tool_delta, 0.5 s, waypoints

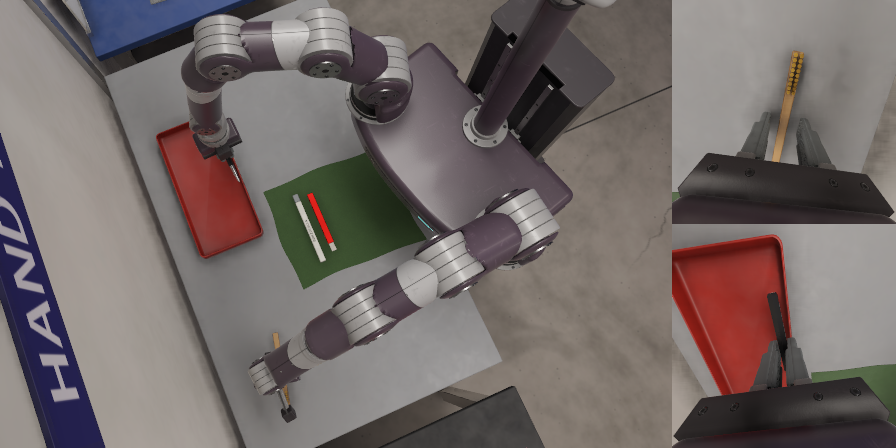R -282 1390 487, -1 100 0, 89 1 45, 12. L -143 1440 -24, 1 100 0, -98 1 -19, 38. Base. Camera 1462, -1 98 22, 100 1 0

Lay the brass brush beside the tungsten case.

R500500500500500500488 L500500507500500500500 B500500500
